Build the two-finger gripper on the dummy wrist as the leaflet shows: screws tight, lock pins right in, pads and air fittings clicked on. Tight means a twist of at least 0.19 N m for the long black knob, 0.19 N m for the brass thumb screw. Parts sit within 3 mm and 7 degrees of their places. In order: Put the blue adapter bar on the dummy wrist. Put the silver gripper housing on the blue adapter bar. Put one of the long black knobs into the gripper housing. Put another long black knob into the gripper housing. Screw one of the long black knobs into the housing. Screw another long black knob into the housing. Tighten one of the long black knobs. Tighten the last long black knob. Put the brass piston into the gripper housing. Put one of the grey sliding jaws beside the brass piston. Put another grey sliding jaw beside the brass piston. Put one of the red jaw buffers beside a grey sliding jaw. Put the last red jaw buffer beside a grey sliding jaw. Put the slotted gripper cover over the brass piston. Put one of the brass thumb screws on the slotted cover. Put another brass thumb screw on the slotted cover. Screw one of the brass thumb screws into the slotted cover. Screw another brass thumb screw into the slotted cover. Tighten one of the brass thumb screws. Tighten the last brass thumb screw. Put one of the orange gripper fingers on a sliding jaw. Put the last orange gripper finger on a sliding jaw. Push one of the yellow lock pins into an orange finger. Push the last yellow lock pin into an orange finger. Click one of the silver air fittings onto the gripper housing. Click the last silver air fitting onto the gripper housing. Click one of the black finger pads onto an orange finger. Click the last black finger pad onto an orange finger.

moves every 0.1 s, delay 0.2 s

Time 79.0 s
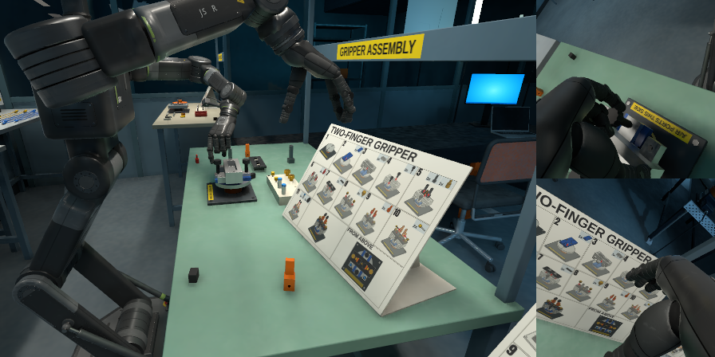C522 R524529401500600500598500521096t515488623i521606624m504606625r487607622l472604602e438505355 L459581505500600500532500595045t515493625i517408625m507457574r490459566l479461559e428512589

L516500498
L510500493i498499500
L506499490i498496500
L501499489i498493500e507497492
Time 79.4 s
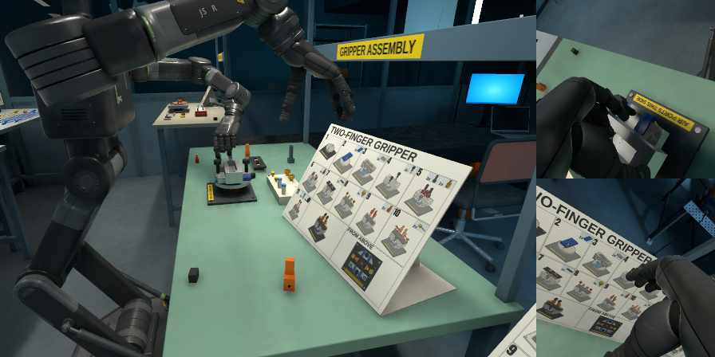C522 R524530401500600500598500521096t515488623i521606624m504606625r487607622l472604602e437505355 L463581507500600500531500595038t515493625i516422626m507457574r490459566l479461559e429513588

L497499489i499492500
L493499490i499490499
L489500492i500489499
L486500495i501490499
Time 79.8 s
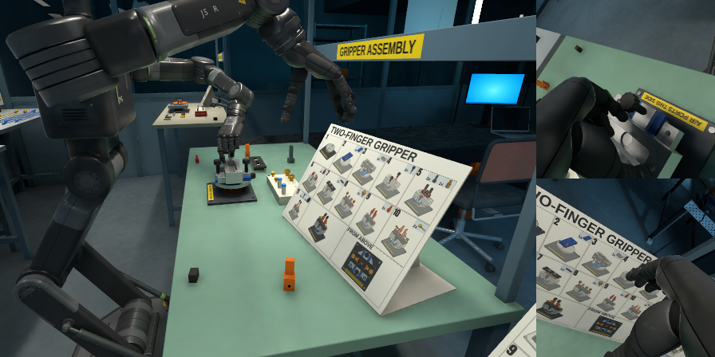C522 R524530401500600500598500521096t515488623i521606624m504606625r487607622l472604602e437505355 L466581503501600500530500595038t515493625i514422626m507457574r490459566l479461559e432512585

L485500499i502494500
L486499504
L489499508i502501501
L492500510i502503501
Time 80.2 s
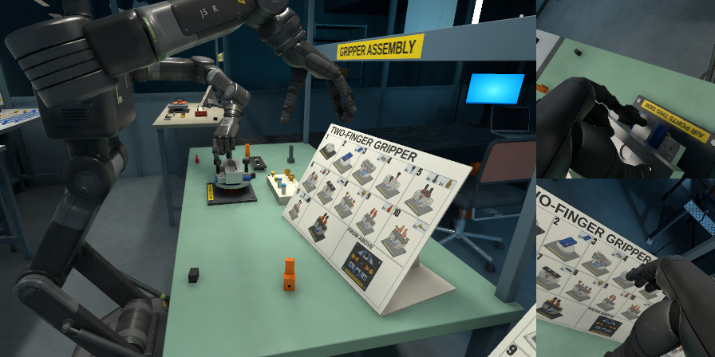C522 R524530400500600500598500521096t515488623i521606624m504606625r487607622l472604602e437505355 L462581500501600500530500595045t515493625i513409624m507457574r490459566l479461559e432512585

L495500512i502505501
L500500512i501507501
L504499512i500508500
L508499510i499510500
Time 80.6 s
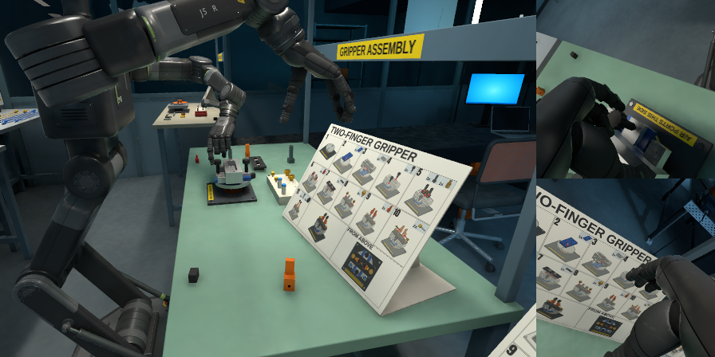C522 R524530401500600500598500521096t515488623i521606624m504606625r487607622l472604602e437505355 L459581503501600500531500595046t515493625i516407625m507457574r490459566l479461559e429512588

L511499507i499511500e502497498
L514499502i497510500
L515499498i496505500
L512499493
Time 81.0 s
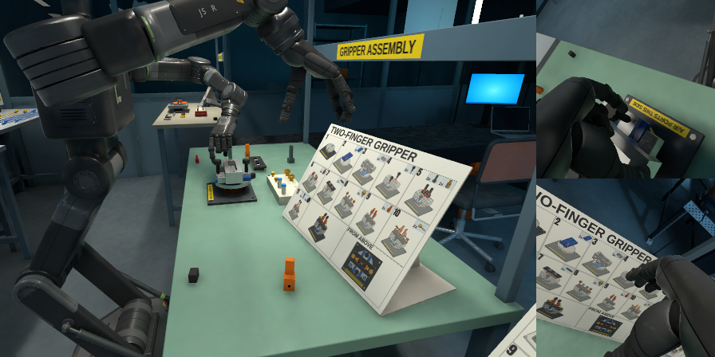C522 R524529401500600500598500521096t515488623i521606624m504606625r487607622l472604602e437505355 L460581507500600500532500595042t515493625i519414625m507457574r490459566l479461559e428513589

L508499489i497496500
L502499488i498493500
L497499488i499492500
L492499489i499490500
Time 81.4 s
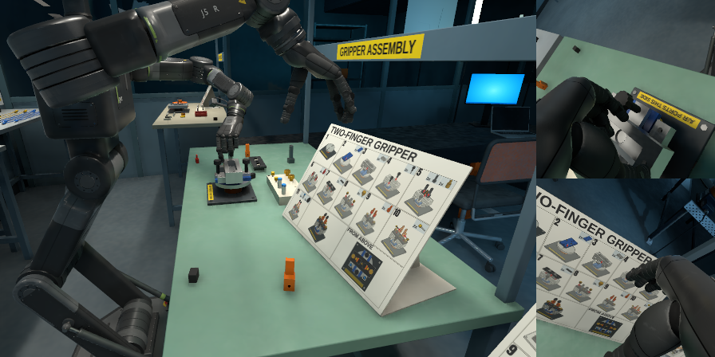C522 R525530401500600500598500521096t515488623i521606624m504606625r487607622l472604602e437505355 L465581505500600500531500595038t515493625i515422625m507457574r490459566l479461559e430513586

L489500491i500488500
L486500494i501489500
L485499498
L486499503i503498500
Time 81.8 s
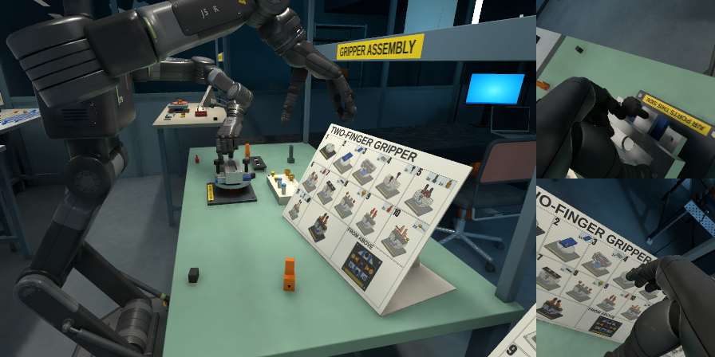C522 R524530400500600500598500521096t515488623i521606624m504606625r487607622l472604602e437505355 L464581501501600500530500595042t515493625i512413625m507457574r490459566l479461559e432513585

L489499508i503501500
L493500510i502503501
L496500512i502505501e494497507
L500500512i500507501
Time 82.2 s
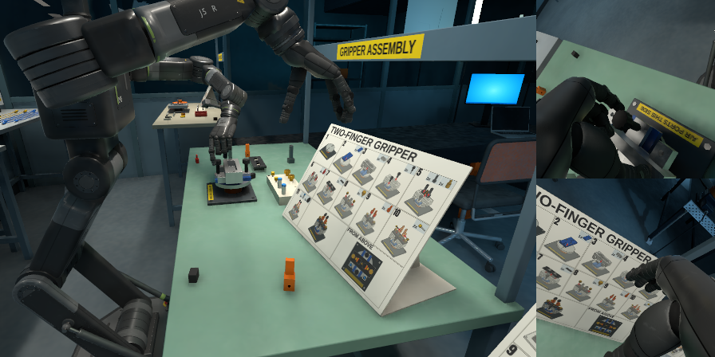C522 R524529401500600500598500521096t515488623i521606624m504606625r487607622l472604602e437505355 L459581502501600500530500595046t515493625i515407625m507457574r490459566l479461559e429512587

L503499511i500509500
L508499510i499511500
L511499507i499511500
L514499503i498510500
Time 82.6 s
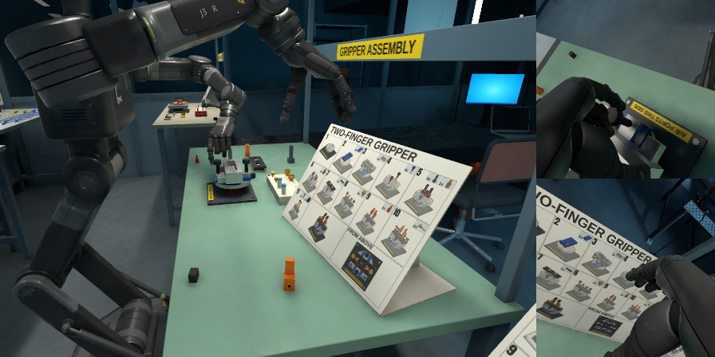C522 R524530400500600500598500521096t515488623i521606624m504606625r487607622l472604602e437505355 L459581505500600500531500595046t515493625i517407625m507457574r490459566l479461559e428512589

L515499497i496505500
L512499492i496500500
L507499489i497496500
L502499488i498493500
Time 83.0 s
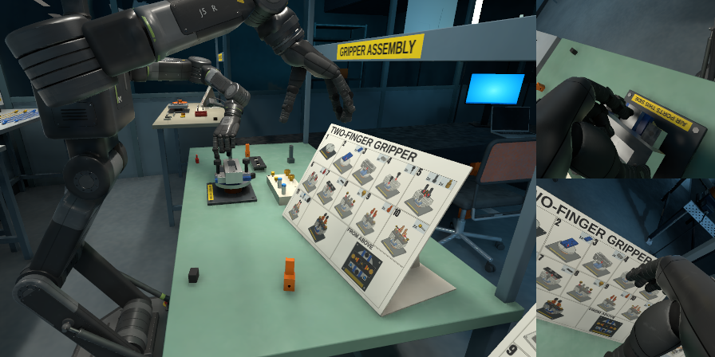C522 R524529401500600500598500521096t515488623i521606624m504606625r487607622l472604602e437505355 L463581507501600500531500595039t515493625i517421625m507457574r490459566l479461559e429513588

L497499488i499491500
L493499489i499489500
L489499490i500487500
L486499494i501488500e501496499
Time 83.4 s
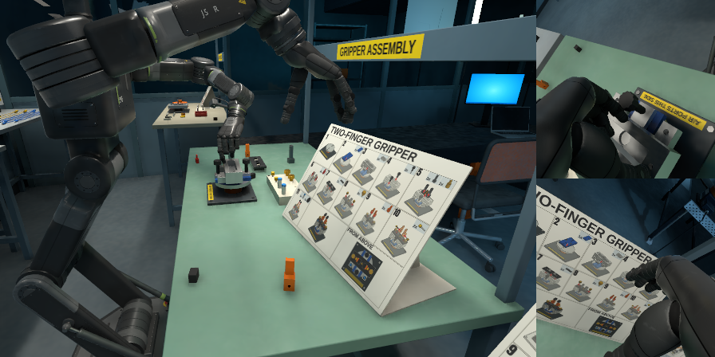C522 R524530401500600500598500521096t515488623i521606624m504606625r487607622l472604602e437505355 L466581504501600500530500595038t515493625i514423625m507457574r490459566l479461559e431513585

L485499498i502493500
L486499503i503498500
L488499507i503502500
L492499510i502503500
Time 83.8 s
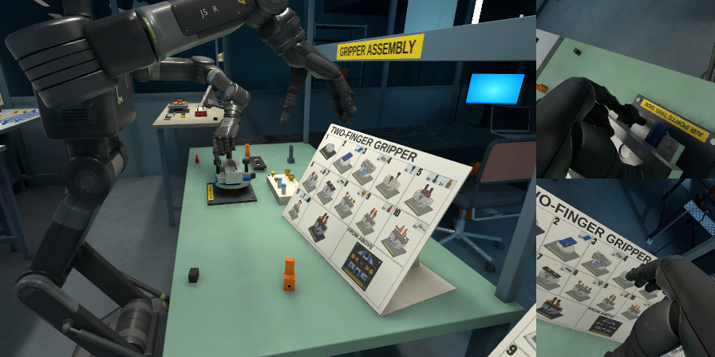C522 R524530400500600500598500521096t515488623i521606624m504606625r487607622l472604602e437505355 L462581500501600500530500595045t515493625i513408625m507457574r490459566l479461559e432512585

L496500512i501505500
L501500512i500506501
L504499511i500508501
L508499509i499510501
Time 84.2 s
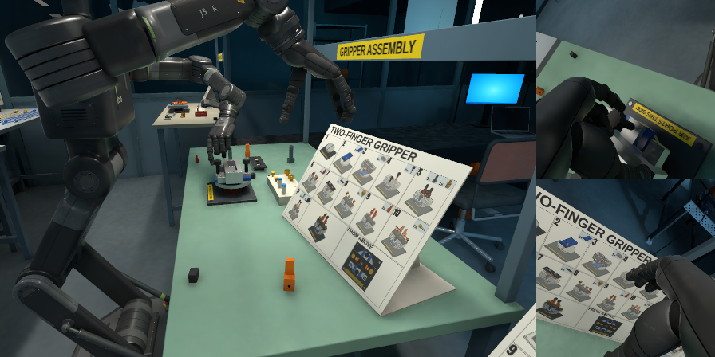C522 R524529401500600500598500521096t515488623i521606624m504606625r487607622l472604602e437505355 L459581503501600500531500595046t515493625i516407625m507457574r490459566l479461559e429512588

L511499507i499512501
L514499503i498511500
L516500499i496509500
L514500493i495503499
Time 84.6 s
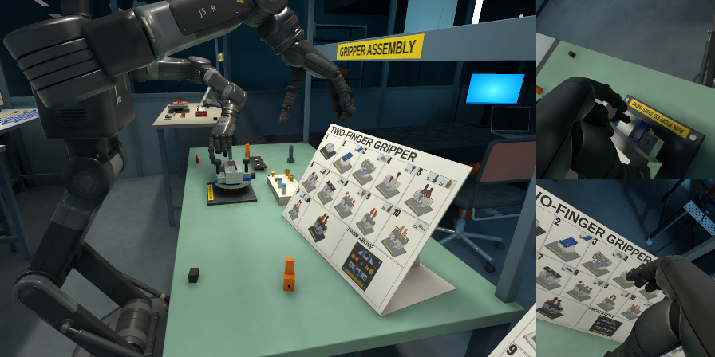C522 R524529401500600500598500521096t515488623i521606624m504606625r487607622l472604602e437505355 L460581507500600500532500595044t515493625i519411626m507457574r490459566l479461559e428513589

L508500489i497497500e508497491
L502499488i498495500
L497498488i499492500
L492499489i499491500
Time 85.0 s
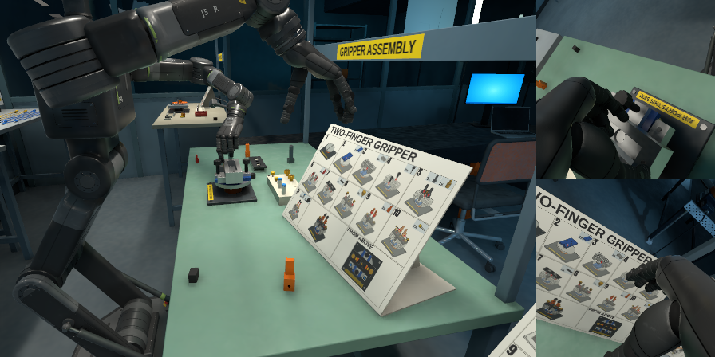C522 R525530401500600500598500521096t515488623i521606624m504606625r487607622l472604602e437505355 L465582506500600500531500595038t515493625i515423625m507457574r490459566l479461559e430513586

L489500490i500489500
L486500494i501488500
L485500497
L488499501i503496500
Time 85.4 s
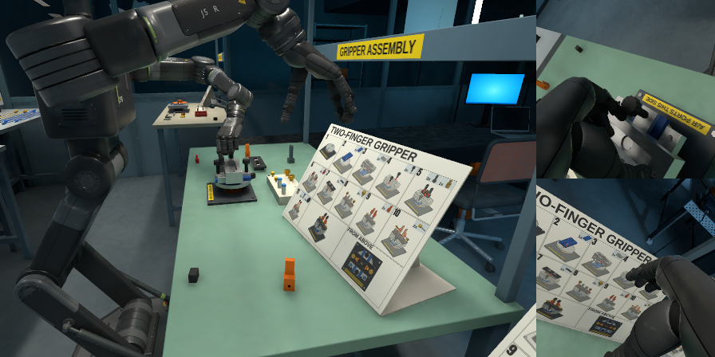C522 R525530401500600500598500521096t515488623i521606624m504606625r487607622l472604602e437505355 L465582501501600500530500595040t515493625i513418625m507457574r490459566l479461559e432512584

Li503501500
Li502502500
Li502504500
Li501506501
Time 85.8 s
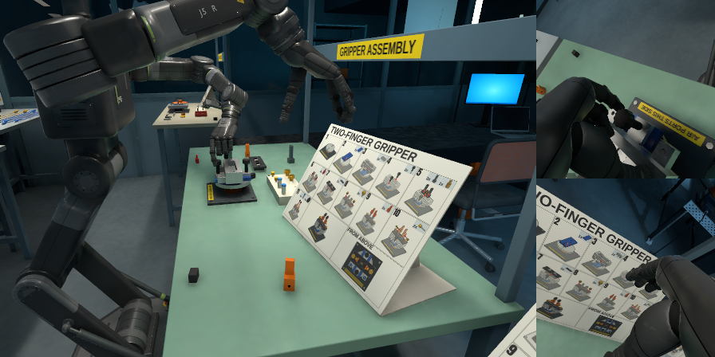C522 R524529400500600500598500521096t515488623i521606624m504606625r487607622l472604602e437505355 L461582501501600500530500595046t515493625i515408625m507457574r490459566l479461559e431512585

L497499502i501507501
L493499505i500508501
L492499509i500508500
L494499512i500509500
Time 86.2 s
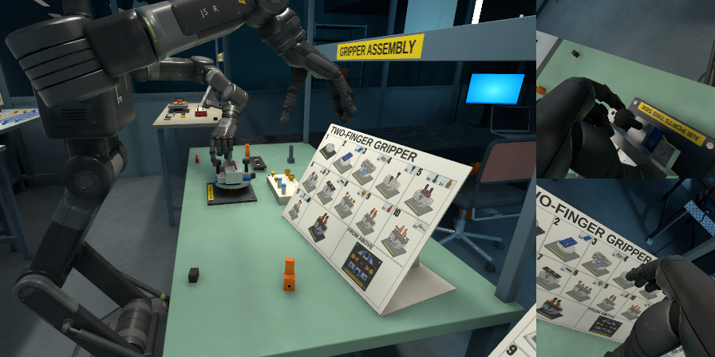C522 R524530400500600500598500521096t515488623i521606624m504606625r487607622l472604602e437505355 L461582500501600500530500595045t515493625i516409625m507457574r490459566l479461559e431512585

L498499513
L502499513i500511501
L507499512i499511500
L511499509i498510500
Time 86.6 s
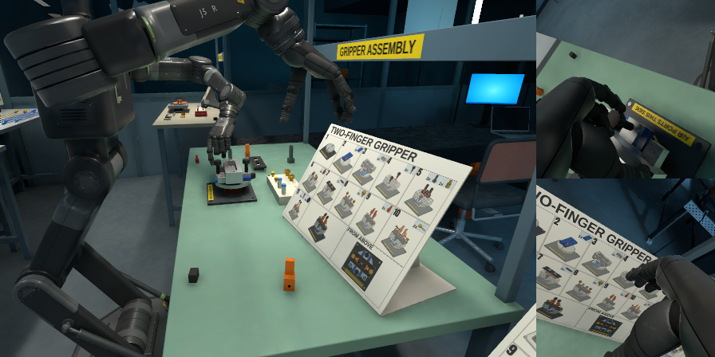C522 R524529401500600500598500521096t515488623i521606624m504606625r487607622l472604602e438505355 L458582504500600500531500595044t515493625i517410625m507457574r490459566l479461559e428513589

L513499504e503498497
L513499499i498500500
L510499495i498496500
L507499492i499494500
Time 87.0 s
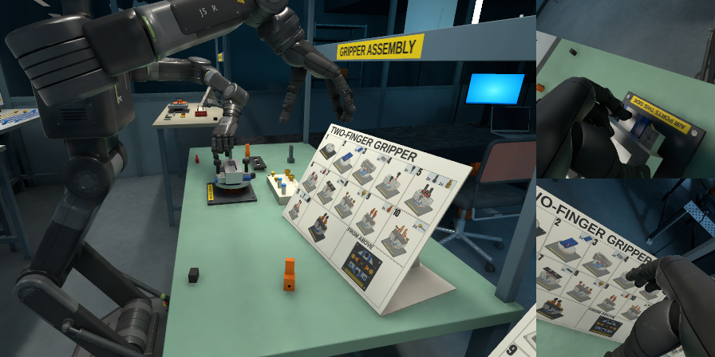C522 R524529401500600500598500521096t515488623i521606624m504606625r487607622l472604602e437505355 L462582507500600500531500595038t515493625i516422625m507457574r490459566l479461559e428513589

L503500490i499493500
L499500489i500491500
L495500489i500489500
L491500490i500487500
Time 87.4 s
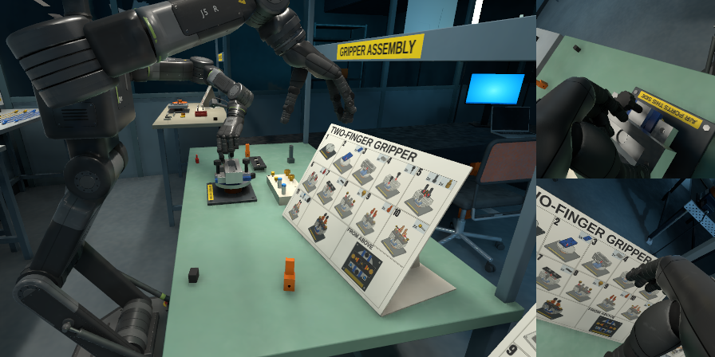C522 R524530401500600500598500521096t515488623i521606624m504606625r487607622l472604602e437505355 L466582505501600500530500595038t515493625i514423625m507457574r490459566l479461559e431513586

L487500492i501487500
L484500496i502490500
L484499502
L487499506i502500500
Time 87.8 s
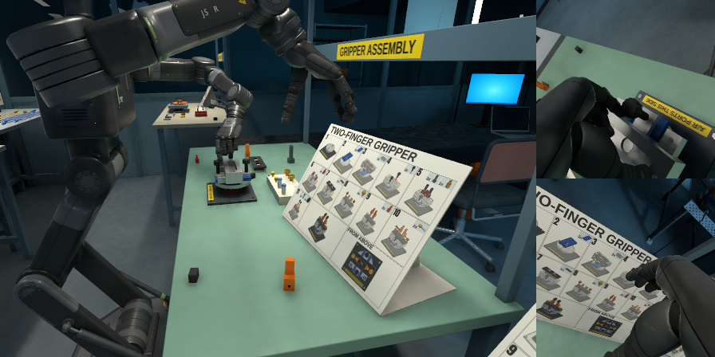C522 R525530400500600500598500521096t515488623i521606624m504606625r487607622l472604602e437505355 L464582501501600500530500595043t515493625i513411625m507457574r490459566l479461559e432513584

L491499509i501505500e495496506
L495500511i500507500
L498499512i499507500
L501499512i499509501
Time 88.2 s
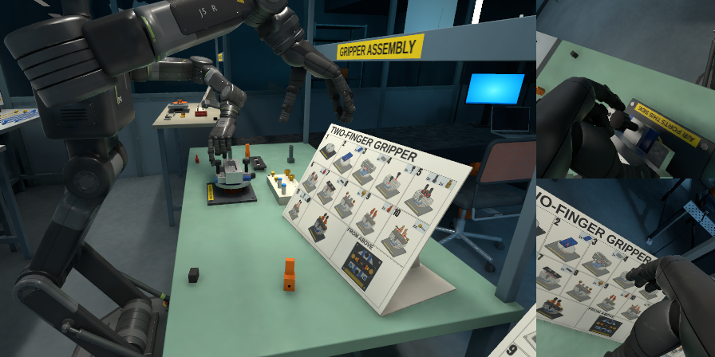C522 R524529401500600500598500521096t515488623i521606624m504606625r487607622l472604602e437505355 L459582502501600500531500595046t515493625i516407625m507457574r490459566l479461559e429512587

L506499511i499510501
L511499510i499511501
L514499506i498512500
L516500501
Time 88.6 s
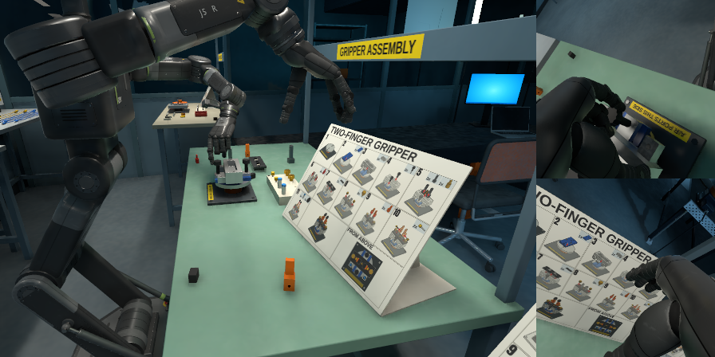C522 R524529400500600500598500521096t515488623i521606624m504606625r487607622l472604602e438505355 L459582506500600500531500595045t515493625i517408625m507457574r490459566l479461559e428512589

L515500495i497504499
L510500491i498498500
L504499489i498495500
L499499488i499493500
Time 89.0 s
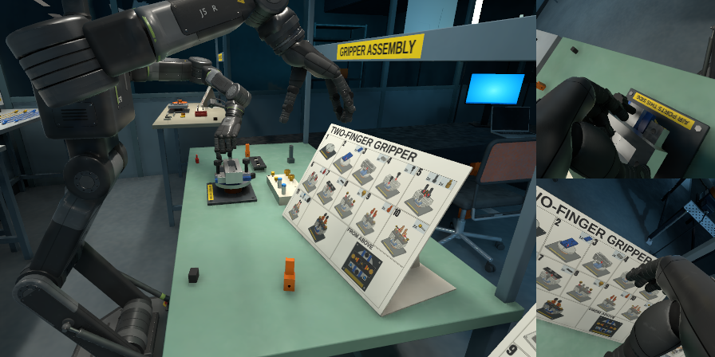C522 R524530401500600500598500521096t515488623i521606624m504606625r487607622l472604602e437505355 L464582507500600500531500595038t515493625i515423625m507457574r490459566l479461559e429513588

L495499489i499491500
L491499490i500489500e505496494
L487500493i501488500
L484500496i502490500
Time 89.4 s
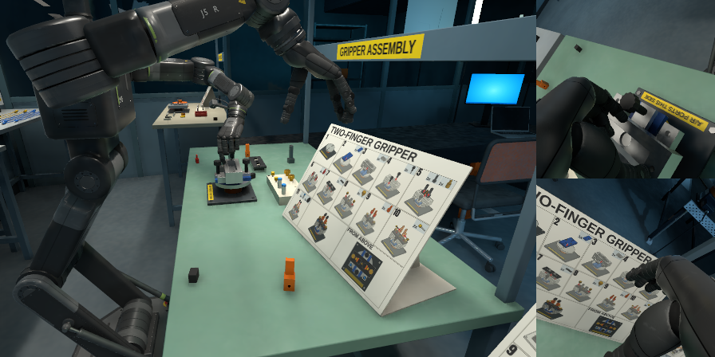C522 R524530401500600500598500521096t515488623i521606624m504606625r487607622l472604602e437505355 L466582503501600500530500595038t515493625i513422625m507457574r490459566l479461559e432513585

L483499501i503494500
L486499506i503499500
L491499510i502502500
L495500511i501503500
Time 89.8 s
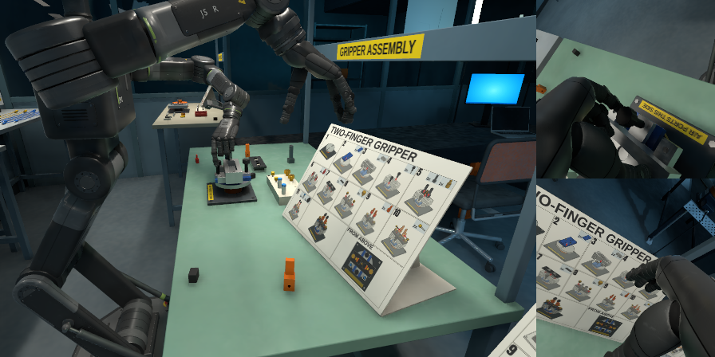C522 R524530400500600500598500521096t515488623i521606624m504606625r487607622l472604602e437505355 L461582500501600500530500595045t515493625i514408625m507457574r490459566l479461559e431512585

L498500512i500505501
L502499511i500507501
L505499511i500510501
L509499509i499512501
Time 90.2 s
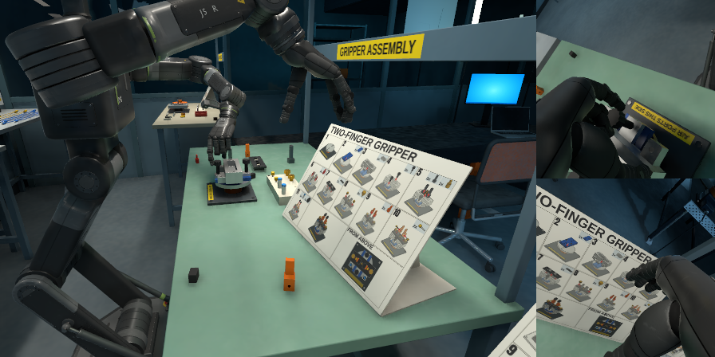C522 R524530401500600500598500521096t515488623i521606624m504606625r487607622l472604602e438505355 L459582504500600500531500595047t515493625i516405625m507457574r490459566l479461559e428512589

L513500506i498513501
L515500501i497511500
L515499495i496506499
L510499491i497499499e509496490
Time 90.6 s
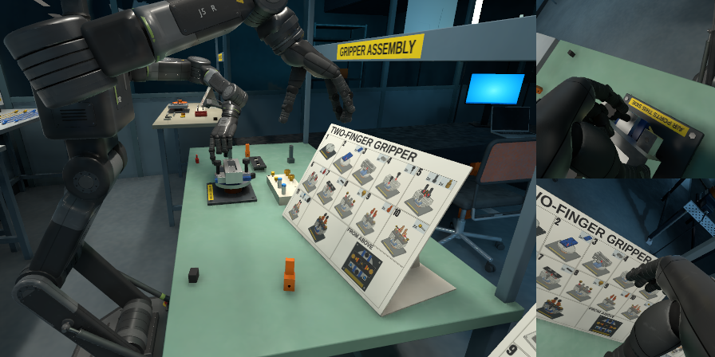C522 R524529401500600500598500521096t515488623i521606624m504606625r487607622l472604602e438505355 L460582507500600500532500595042t515493625i519414626m507457574r490459566l479461559e428513589

L505499489i497496500e508497491
L500499488i498492500e507498492
L495499488i499491500
L491500490i500489500
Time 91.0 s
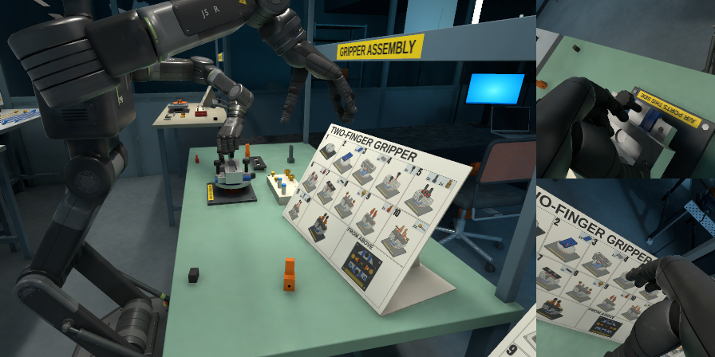C522 R525530401500600500598500521096t515488623i521606624m504606625r487607622l472604602e438505355 L466582505500600500531500595038t515493625i515423625m507457574r490459566l479461559e431512586

L487500492i500488500
L484500496i501489500
L484499501i502494500
L485499506i503499500
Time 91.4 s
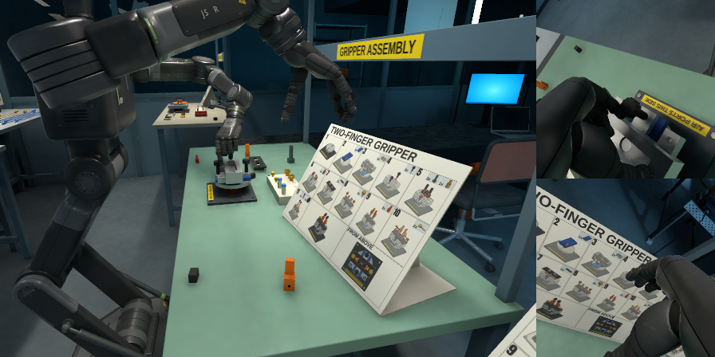C522 R525530401500600500598500521096t515488623i521606624m504606625r487607622l472604602e437505355 L464582501501600500530500595041t515493625i513415625m507457574r490459566l479461559e432512584

L490499509i503502501
L494500511i502504501
L498500512i501506501
L502499512i500508500
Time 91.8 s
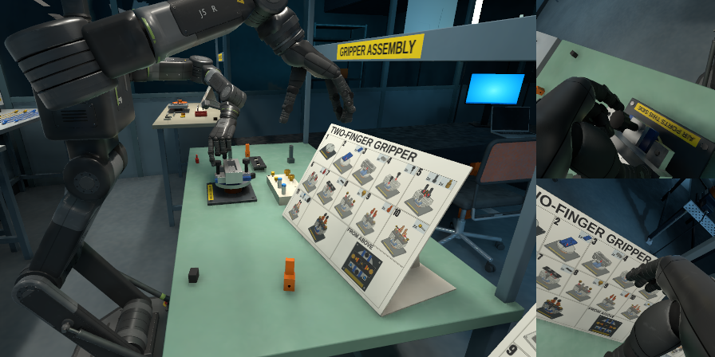C522 R524529400500600500598500521096t515488623i521606624m504606625r487607622l472604602e437505355 L459582502501600500530500595046t515493625i515407625m507457574r490459566l479461559e430512587

L506499510i500509500
L510499508i499510500
L510499505i499509500e502498498
L509499503i497509500
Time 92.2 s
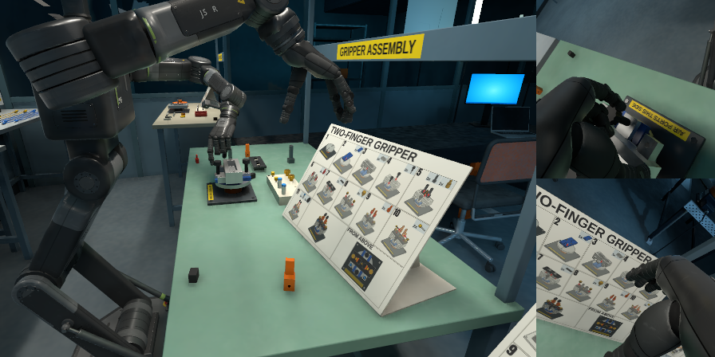C522 R524530401500600500598500521096t515488623i521606624m504606625r487607622l472604602e438505355 L459582506500600500531500595045t515493625i518409625m507457574r490459566l479461559e428513589

Li496506500
Li496500500
Li497497500
Li498495500
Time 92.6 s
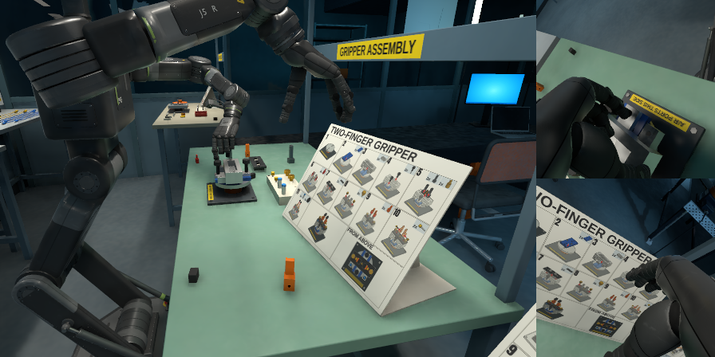C522 R524530401500600500598500521096t515488623i521606624m504606625r487607622l472604602e438505355 L462582508501600500531500595039t515493625i516420625m507457574r490459566l479461559e428512589

L498498503i498493500
L499496505i498492500
L499490505i499492500
L499484503i500494500
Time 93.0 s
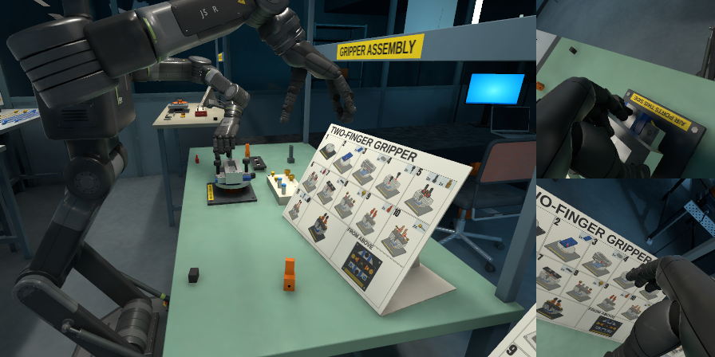C522 R524530401500600500598500521096t515488623i521606624m504606625r487607622l472604602e438505355 L462582508501600500531500595039t515493625i514420625m507457574r490459566l479461559e428512589

L499479501i501498500
L499479501i502501500
L499486501i501502500
L499494501
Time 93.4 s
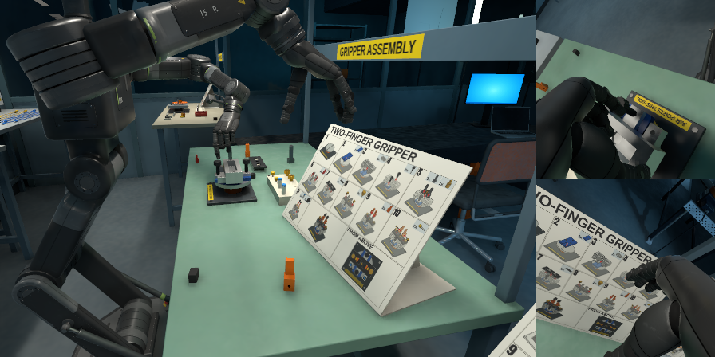C522 R524530400500600500598500521096t515488623i521606624m504606625r487607622l472604602e437505355 L462577509501600500531500595043t515493625i514412625m507457574r490459566l479461559e427510590

hold
hold
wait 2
Lt500502500i501497500m499500504
Lt500508501i504491501m499498521
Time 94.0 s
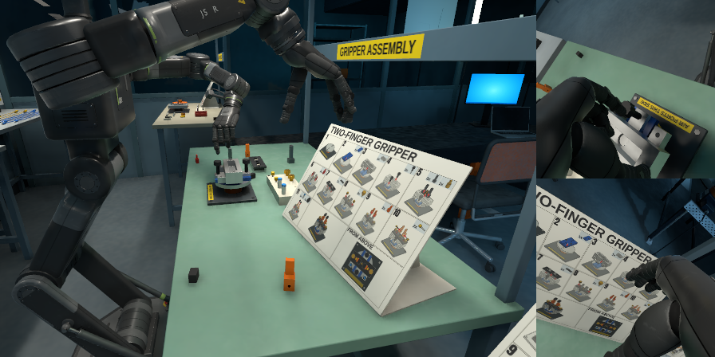C522 R524530401500600500598500521096t515488623i521606624m504606625r487607622l472604602e438505355 L462574509501600500531500595043t515493625i515413625m507457574r490459566l479461559e426509591

Lt500515499i505488500m498478542
Lt500516498i506485498m500445545
Lt500512498i506489498m501446529
Lm502463510
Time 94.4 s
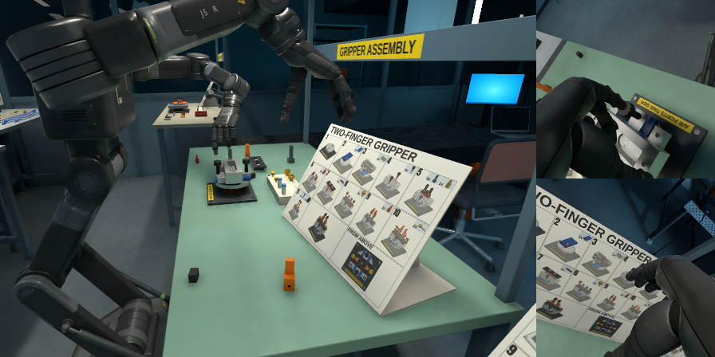C522 R524530401500600500598500521096t515488623i521606624m504606625r487607622l472604602e438505355 L462574509501600500531500595063t515503625i519403626m505447607r490459566l479461559e426509591

Lm501482500
hold
L499498499
L497495493e504494496
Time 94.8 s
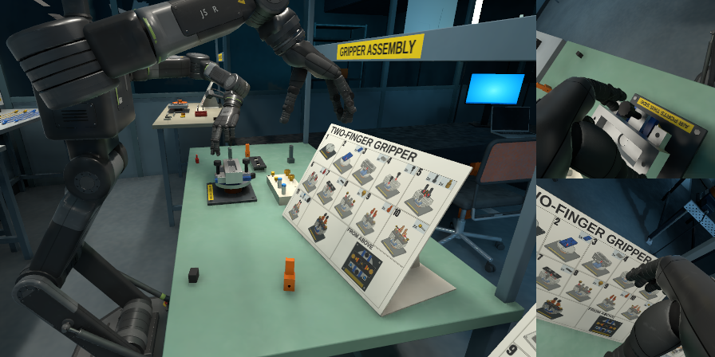C522 R524530401500600500598500521096t515488623i521606624m504606625r487607622l472604602e438505355 L462574509501600500531500595096t515512623i524394624m506397626r490459566l479461559e426509591

L495493484
L493497474
L492504468t500497501i500503501m500503500
L492512472t500492501i500508501m500508500
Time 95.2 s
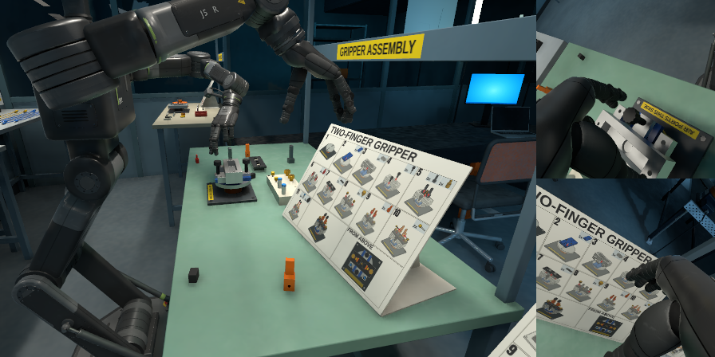C522 R524530401500600500598500521096t515488623i521606624m504606625r487607622l472604602e438505355 L461572505501600500530500595096t515512623i524394624m506394625r490459566l479461559e428507589

L494516481t500489501i500511501m500512500
L496512492t500488500i500512500m500512500
Lt500488500i500511500m500512500
Lt500487500i500512500m500512500
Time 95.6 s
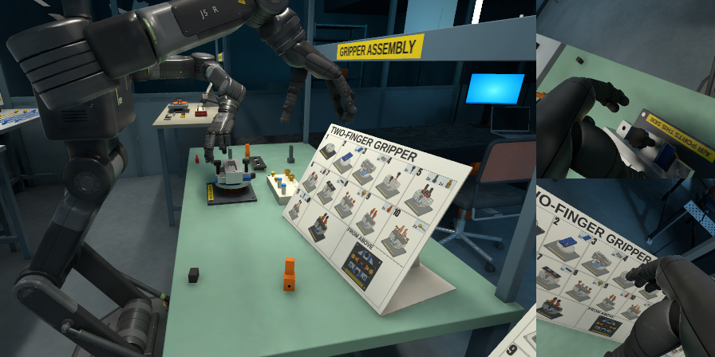C522 R524530400500600500598500521096t515488623i521606624m504606625r487607622l472604602e438505355 L459577495500600500531499595084t515503624i524404625m506404625r490459566l479461559e433509583

Lt500486500i500512500m500512500
Lt500487500i500512500m500512500
Lt500496500i500501500m500502500
Lt501487498i499506499m500506498r500500498l500499498
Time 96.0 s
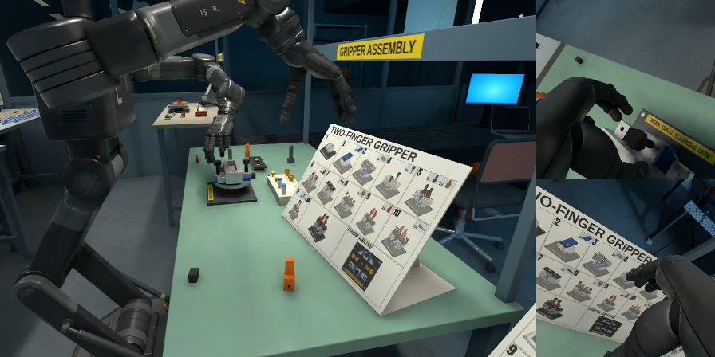C522 R524530401500600500598500521096t515488623i521606624m504606625r487607622l472604602e438505355 L459578494501600500531500595050t515485624i524421625m506420625r490459566l479461559e434510582

Lt499500500i500503500m500503500r500501500l500499500
L499499501t500498500i500503500m500503500
Lt501487498i500508499m500508499r500500499l500500499
L499501501t500496500i500502500m500502500r499500500l500501500e502497497
